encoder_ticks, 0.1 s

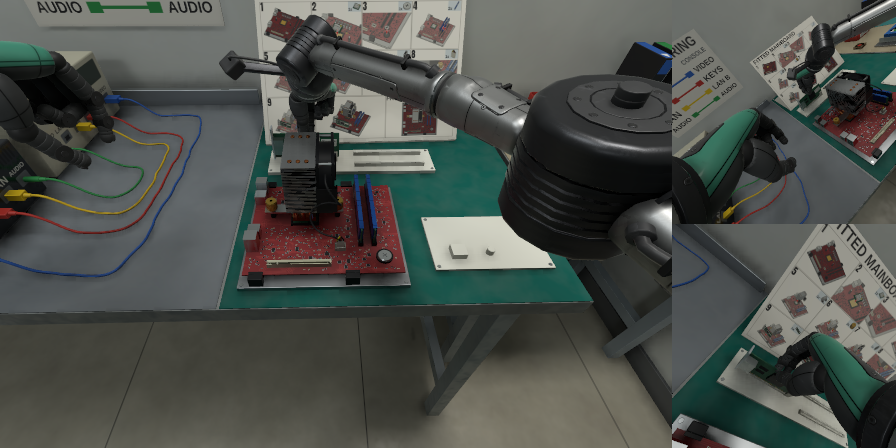R joints 104 -3 -96 39 64 -57 52, 751 41 71, 9 1 -100, 100 1 9, 0, tips 15 44 123, 23 54 125, 6 54 125, -9 40 60, -21 39 54. L joints 58 82 -25 121 90 -62 21, 510 257 202, 12 -23 -97, -93 32 -19, 12, tips 15 -27 124, 15 -67 125, 6 -43 74, -10 -40 66, -21 -39 60. Torso joints 161. Base. Camera 190 -2 402, 70 -2 -72, -2 -100 1
3236,2010,955,2491,2774,1400,2642,0,15,44,123,23,54,125,6,54,125,-9,40,60,-21,39,54,2711,2984,1768,3427,3074,1345,2284,12,15,-27,124,15,-67,125,6,-43,74,-10,-40,66,-21,-39,60,161,0,0,2048

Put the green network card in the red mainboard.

3244,2013,962,2495,2777,1391,2637,0,23,88,91,18,29,111,4,29,108,-9,41,57,-21,40,53,2711,2984,1768,3428,3074,1345,2284,13,15,-27,124,15,-66,125,6,-43,74,-10,-40,66,-21,-39,59,161,0,0,2048
